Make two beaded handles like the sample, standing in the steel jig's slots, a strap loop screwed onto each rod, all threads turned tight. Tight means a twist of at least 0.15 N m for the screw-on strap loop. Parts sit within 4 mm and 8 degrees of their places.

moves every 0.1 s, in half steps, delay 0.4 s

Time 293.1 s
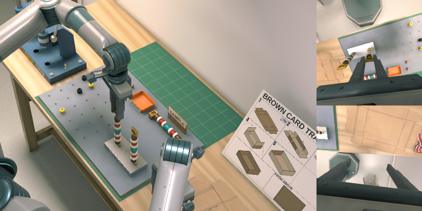C547 R525803433500600500555500416128e501762357 L483817534500600500450500587029e423750595

hold
hold
hold
L496482501
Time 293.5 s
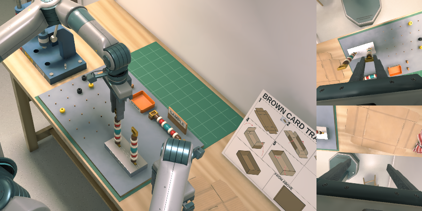C547 R525803433500600500555500416128e501762356 L483817534500600500451500587034e423750595

L496454501
L486426498
L466412497e480448499
L435418495e466446509
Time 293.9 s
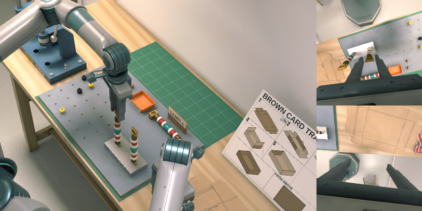C547 R525803433500600500555500416128e501762356 L483816534501600501451500587041e423750595

L403434492e452452522
L391456491e448466529
L396474492e453478529
L421486495
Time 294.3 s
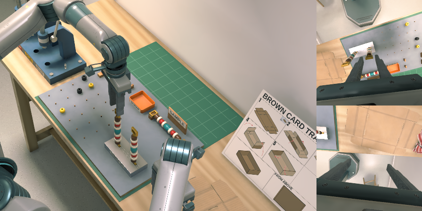C547 R526803433500600500555500416128e501762356 L480806533501600501451500587041e420743595

hold
L478498498
hold
hold
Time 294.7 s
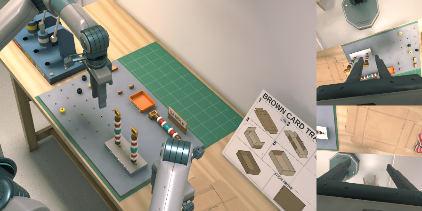C547 R525803433500600500555500416128e501762357 L463798532502600501451500587041e411737600

hold
hold
hold
hold
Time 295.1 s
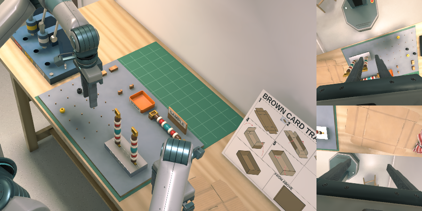C547 R526803433500600500555500416128e501763357 L460798531501600501451500587041e411737600

hold
hold
hold
hold
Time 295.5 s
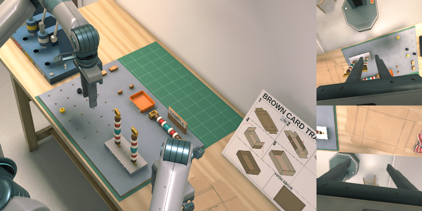C547 R525803433500600500555500416128e501762357 L460798532501600501451500587041e411737600

hold
hold
hold
hold
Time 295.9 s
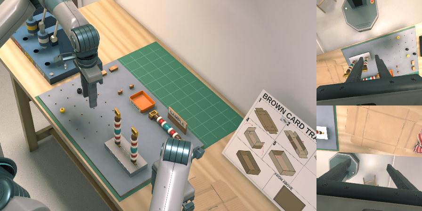C547 R525803433500600500555500416128e501762357 L460798532501600501451500587041e411737600

done
